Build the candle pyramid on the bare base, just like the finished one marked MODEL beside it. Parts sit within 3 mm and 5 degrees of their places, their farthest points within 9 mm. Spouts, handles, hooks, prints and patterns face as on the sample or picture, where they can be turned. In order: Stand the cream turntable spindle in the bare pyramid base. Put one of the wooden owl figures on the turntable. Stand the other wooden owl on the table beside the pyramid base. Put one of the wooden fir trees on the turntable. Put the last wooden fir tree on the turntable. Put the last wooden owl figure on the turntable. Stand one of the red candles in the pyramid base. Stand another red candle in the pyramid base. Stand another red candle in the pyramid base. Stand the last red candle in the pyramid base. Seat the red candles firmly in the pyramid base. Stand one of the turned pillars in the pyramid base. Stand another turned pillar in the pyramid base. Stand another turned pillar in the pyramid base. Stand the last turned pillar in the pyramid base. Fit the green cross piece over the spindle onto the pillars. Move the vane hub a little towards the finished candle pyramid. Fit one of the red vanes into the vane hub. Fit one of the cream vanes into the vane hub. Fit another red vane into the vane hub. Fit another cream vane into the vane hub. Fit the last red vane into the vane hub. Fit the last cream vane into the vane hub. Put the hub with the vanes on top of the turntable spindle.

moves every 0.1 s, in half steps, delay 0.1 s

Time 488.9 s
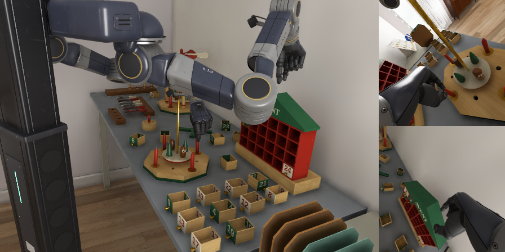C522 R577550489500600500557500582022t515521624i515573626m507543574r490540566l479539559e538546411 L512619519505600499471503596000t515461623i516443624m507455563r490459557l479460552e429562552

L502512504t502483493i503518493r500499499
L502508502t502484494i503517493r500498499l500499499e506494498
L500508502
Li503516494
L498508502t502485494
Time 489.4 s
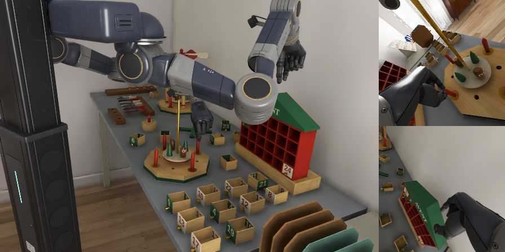C522 R577550489500600500557500582022t515521624i515573626m507543574r490540566l479539559e538546411 L513619519506600498472503596000t515461623i516443625m507455563r490457556l478458551e430561552

Li503515494
hold
L498504502
L498502500t501489496i501512496
L500502500t500496499i500504499
Lt500501500i500499500
L498502502t500502500i500498500
Lt500503500i500497500
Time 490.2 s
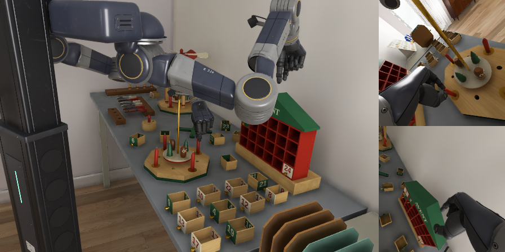C522 R577550489500600500557500582022t515521624i515573626m507543574r490540566l479539559e538546411 L513618519505600498472503596000t515462624i516442625m507455563r490457556l478458550e431561552

Lt500503500i500497500
hold
hold
L496496498t500504500i500497500m500500502r500501501l500501501
L496484500t500506500i499496500m500501506r500501502l501503503
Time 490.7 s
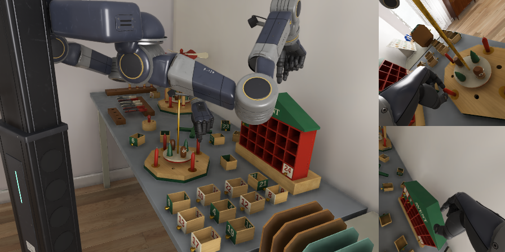C522 R577550489500600500557500582022t515521624i515573626m507543574r490540566l479539559e538546411 L513619520505600498472503596004t515466624i517438625m507455563r490457556l478458550e431561552

L496472500m500502507r500502506l500501504
L496470500t500504501i499498500m499501507r500501504l500501503
L496476500i499499500m499501504r500501506l501500506
L496486500m500500502r500501505l501501504
Lm500500502l501500504
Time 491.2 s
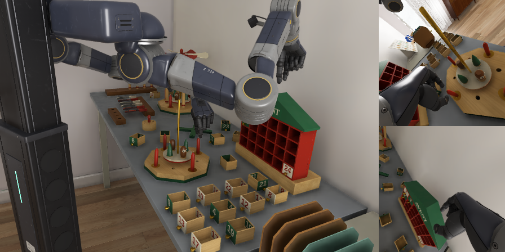C522 R577550489500600500557500582022t515521624i515573626m507543574r490540566l479539559e538546411 L513613520505600499472503596012t515472624i515434625m506457571r490459561l478461555e430559554

hold
Lr500500501l500500501
L500496498500498500500m500499502
L509480491502490498500
L519462481504482494500
L530446474507476492500e504472506
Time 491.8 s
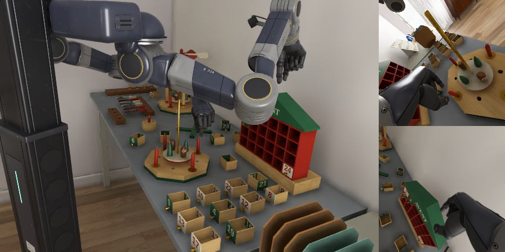C522 R577550489500600500557500582022t515521624i515573626m507543574r490540566l479539559e538546411 L514611519506600499469503595013t515473625i515434625m506457574r490460566l479461559e430558554

L537436467507470492500e512462503
L537438463507466492500e516462499
L535446463506466494500e521462494
L529460464506466496500e523462490
L523474464504464498500e521468488
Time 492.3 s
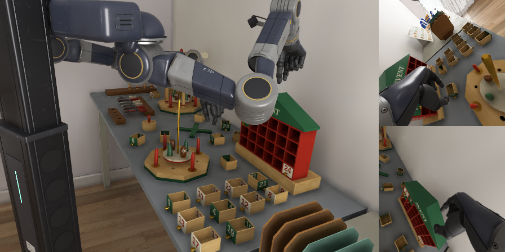C522 R577550489500600500557500582022t515521624i515573626m507543574r490540566l479539559e538546411 L524596511511599508444499583013t515473625i515434625m506456574r490460566l479461559e434549554

L517492463500464500500e517478487
L511506465496464502500
L507516464494464504500
L505522464494464504500
L503524462494466502500
